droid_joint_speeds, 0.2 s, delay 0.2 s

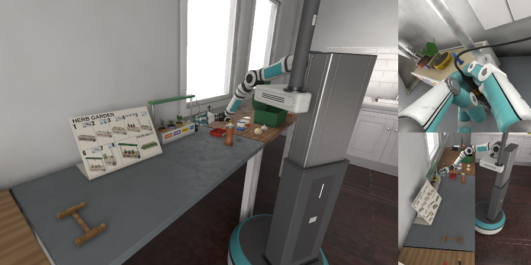R joints -8 100 47 -72 -70 -148, 730 317 98, 30 94 -12, -4 -12 -99, 30, tips 0 28 100, 9 -3 148, 12 14 151, -14 18 149, -10 -3 148. Torso joints 877. Base. Camera -679 843 547, 87 -35 -35, -36 -93 4

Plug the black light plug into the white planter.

[0.01, 0.15, -0.20, -0.03, 0.01, 0.05, 0.93, 0.000, 0.000, 0.000, 0.000, 0.000, 0.000, 0.000, 0.000, 0.000, 0.003, -0.015, 0.004, 0.000, 0.000, 0.000, 0.000, 0.000, 0.000, 0.00]
